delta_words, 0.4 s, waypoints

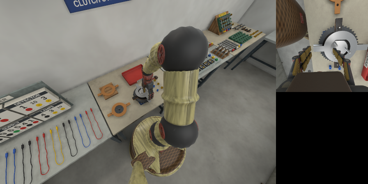R 86 743 440, 7 99 -11, -54 13 83, 84. Camera 880, 0 85 53, 100 0 0

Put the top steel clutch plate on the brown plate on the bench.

R right 1 down 25 near 2 cw 1
